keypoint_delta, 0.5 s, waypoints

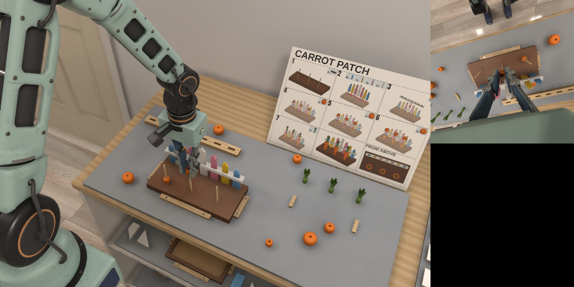R -91 771 632, 0 100 -1, -88 0 47, 16. Base. Camera 912, -2 73 68, 100 3 0

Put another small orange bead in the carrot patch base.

R500522500496500502504500498
